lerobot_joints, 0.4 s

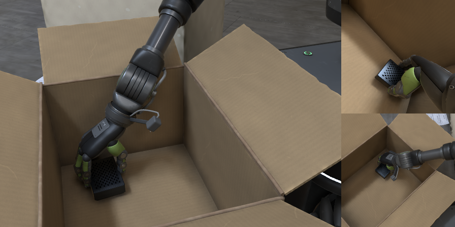R joints 63 41 76 75 41 32 -117, 543 -128 36, -8 2 -100, 99 8 -8, 61, tips 16 12 113, 24 88 113, 6 89 114, -12 89 111, -29 85 96. Torso joints 135. Camera 577 492 584, -24 -80 -55, -96 30 -1
{"j1.pos": 63.4, "j2.pos": 40.8, "j3.pos": 75.8, "j4.pos": 75.2, "j5.pos": 40.9, "j6.pos": 32.1, "j7.pos": -116.6, "grip.pos": 73, "thumb_x.pos": 15.9, "thumb_y.pos": 11.7, "thumb_z.pos": 112.9, "index_x.pos": 24.4, "index_y.pos": 88.4, "index_z.pos": 112.6, "middle_x.pos": 6.3, "middle_y.pos": 88.9, "middle_z.pos": 114.0, "ring_x.pos": -11.8, "ring_y.pos": 88.8, "ring_z.pos": 111.2, "little_x.pos": -28.7, "little_y.pos": 85.5, "little_z.pos": 96.5, "t1.pos": 135.3}

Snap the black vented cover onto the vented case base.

{"j1.pos": 62.8, "j2.pos": 40.2, "j3.pos": 75.7, "j4.pos": 74.3, "j5.pos": 40.4, "j6.pos": 31.6, "j7.pos": -116.2, "grip.pos": 53, "thumb_x.pos": 15.9, "thumb_y.pos": 10.7, "thumb_z.pos": 112.9, "index_x.pos": 24.4, "index_y.pos": 87.4, "index_z.pos": 112.6, "middle_x.pos": 6.3, "middle_y.pos": 87.9, "middle_z.pos": 114.0, "ring_x.pos": -11.8, "ring_y.pos": 87.8, "ring_z.pos": 111.1, "little_x.pos": -28.6, "little_y.pos": 85.4, "little_z.pos": 96.6, "t1.pos": 135.4}
